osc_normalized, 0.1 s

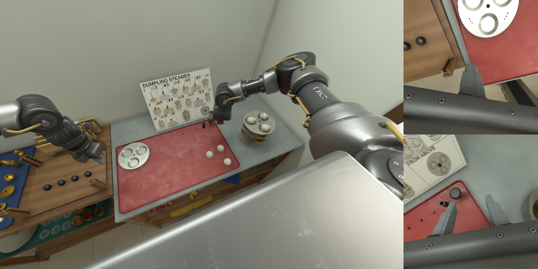R 601 -325 131, 51 -26 -82, -37 -93 6, 52. L 521 267 187, 0 0 -100, -50 -87 0, 0. Base. Head -22 54. Camera 118 -27 746, 54 -22 -81, -37 -93 0

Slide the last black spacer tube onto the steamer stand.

[0.055, 0.085, -0.039, -0.002, -0.060, -0.087, 0.05, 0.000, 0.000, 0.000, 0.000, 0.000, 0.000, 0.99, 0.000, 0.000, 0.000, 0.000, 0.000]
